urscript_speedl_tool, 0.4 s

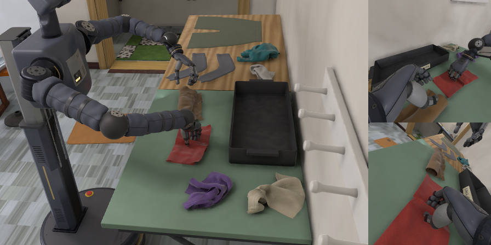R -42 1005 1361, 0 100 2, 16 -2 99, 21, tips 16 34 121, 21 68 124, 4 72 124, -12 71 122, -28 73 110. L -52 836 1594, -17 82 -55, -91 9 40, 42, tips 15 -18 125, 21 -76 126, 4 -76 126, -13 -76 122, -27 -78 109. Base. Camera 1019, -3 55 83, 100 6 0

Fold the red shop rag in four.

speedl(in_tool([0.000, -0.001, 0.008, 0.00, 0.00, 0.00]), a=5) # right
rq_move(184) # right
set_thumb([0.000, -0.016, 0.004]) # right
set_index([0.000, 0.003, 0.001]) # right
set_middle([0.000, -0.004, 0.002]) # right
set_ring([0.000, -0.009, 0.000]) # right
set_little([0.000, -0.009, 0.000]) # right
speedl(in_tool([0.000, 0.000, 0.000, 0.00, 0.00, 0.00]), a=5) # left
rq_move(142) # left
set_thumb([0.000, 0.000, 0.000]) # left
set_index([0.000, 0.000, 0.000]) # left
set_middle([0.000, 0.000, 0.000]) # left
set_ring([0.000, 0.000, 0.000]) # left
set_little([0.000, 0.000, 0.000]) # left
set_base([0.000, 0.000, 0.000])
